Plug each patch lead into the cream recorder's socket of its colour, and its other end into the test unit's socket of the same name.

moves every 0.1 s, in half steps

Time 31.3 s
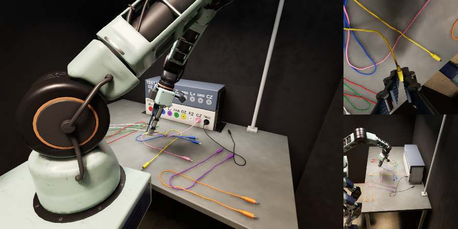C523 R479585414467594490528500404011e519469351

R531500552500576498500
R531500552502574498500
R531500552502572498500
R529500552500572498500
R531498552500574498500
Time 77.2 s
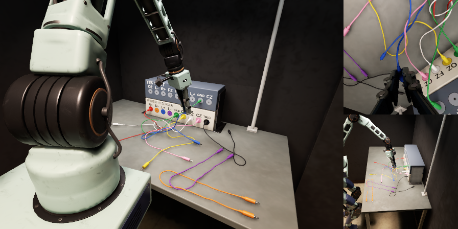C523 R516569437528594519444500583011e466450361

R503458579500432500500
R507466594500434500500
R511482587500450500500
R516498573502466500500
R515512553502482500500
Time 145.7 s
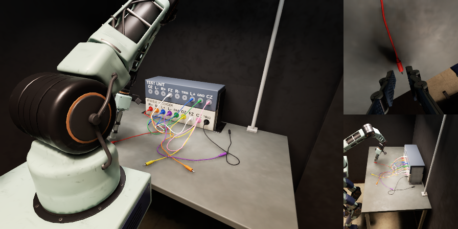C523 R433598422474594478563500422026e490476381

R498546498
R500532500
R500514500
R502508498500500500474
hold
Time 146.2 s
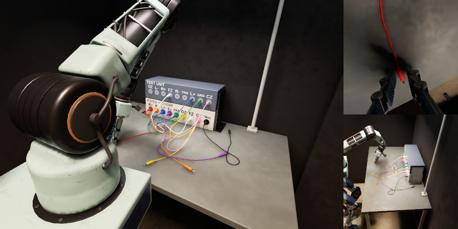C523 R433604422473594479563501422023e490480383

hold
hold
hold
hold
hold
hold
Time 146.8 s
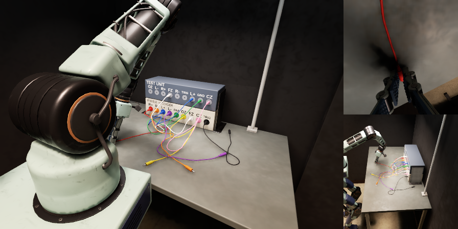C523 R432604422473594479563501422011e490480383

R508484502
R511460507
R511430515500504500500
R514418520500510500500
R524420528500532500500
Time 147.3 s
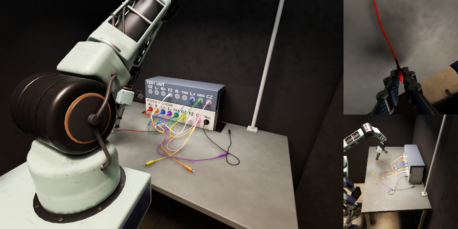C523 R436589426472594481558501418011e491473378

R529434533498556500500
R531456534498570500500
R528472531500574500500
R528478531502574500500
R533478534502576498500
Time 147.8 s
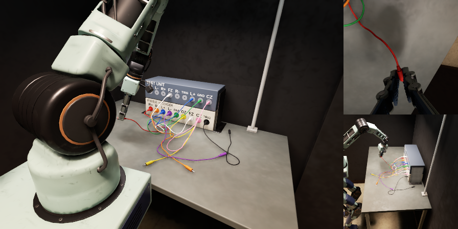C523 R444578435466594502494500400011e492462367

R532478538500574498500
R533476542500574500500
R538478548500576500500
R540478548500574498500
R541478552500574498500
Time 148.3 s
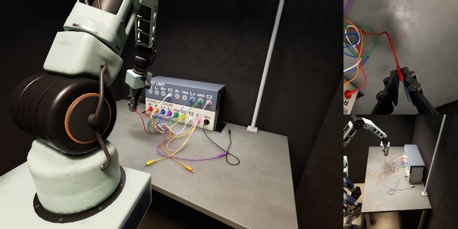C523 R455572447475594524430500428011e484454361

R543476555500574498500
R544478557500574498500
R546476560502576498500
R548478560502576498500
R549478562500576498500
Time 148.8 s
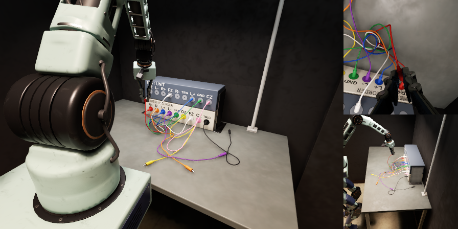C523 R467566463497594534400499491011e470453364

R549478564500576498500
R549480564500574498500
R546490560500562498500
R540502558502548498500
R531514546502526498500
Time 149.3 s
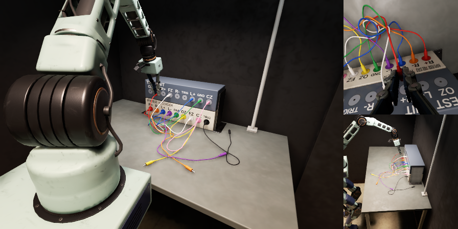C523 R479564480516594530411500546011e459463377

R520518531
R511512517
hold
R498500500500500500500
hold
hold
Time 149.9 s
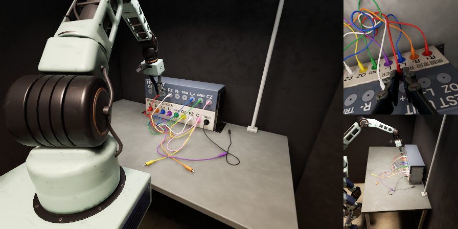C523 R481566483516594530412500548011e460468381

R503500505500502500500
R506500512
R507502514
R507502514
R509498514
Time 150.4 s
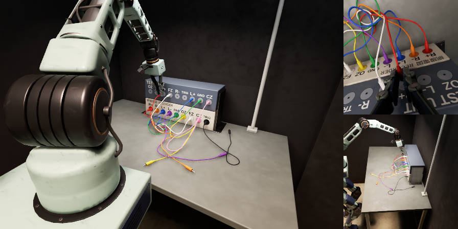C523 R483566486517594530412500548011e460470383

R509498516
R512498521504500499500
R513498523
R515496526505500497500
R516496528
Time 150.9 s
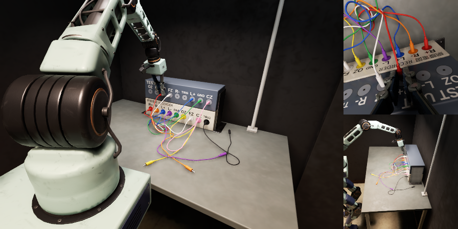C523 R484566489517594529413500549011e462474385

R512496521507498497500
hold
R507498514506500499500
R505498507504500499500
R502500502502500498500
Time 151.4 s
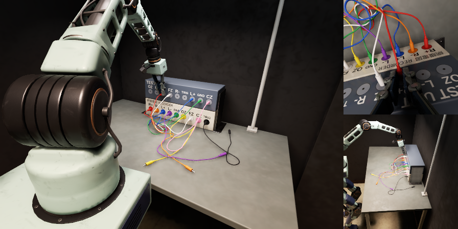C523 R484566489516594529412500548011e462474385

R498500498
R498500498500500500500
hold
hold
R498500498500502500515
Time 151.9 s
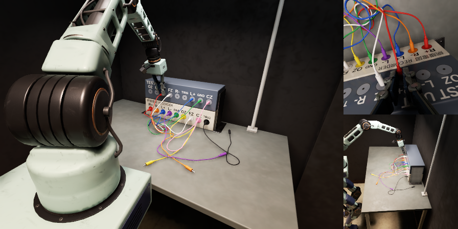C523 R484566489516594530412500548011e462473385

hold
R500500500500500500500
hold
R500498498
R496480491
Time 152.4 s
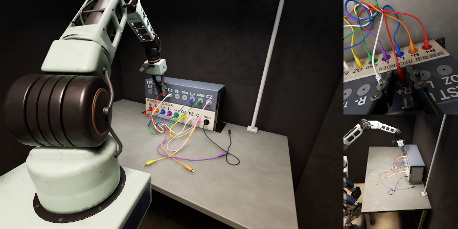C523 R484566488517594530413500548026e462473384

R494460482
R505454458500502500500
R523462435500506500500
R544484416500508500500
R559510405500508500500
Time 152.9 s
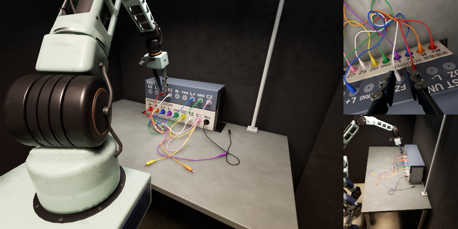C523 R488557475518594530414500551026e462460373

R564524400498510502500
R563524402498510502500
R566524400498510500500
R563524404498512500500
R567526404498514500500
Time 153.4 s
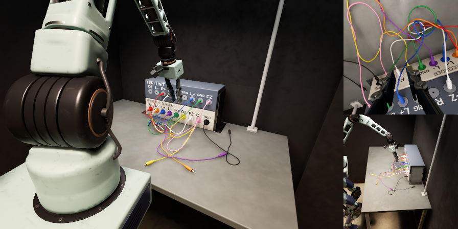C523 R506563448520594528419500559026e467449359

R568528407500514500500
R572532408500516500500
R573534412498518500500
R575538421498522500500
R581542424498526500500
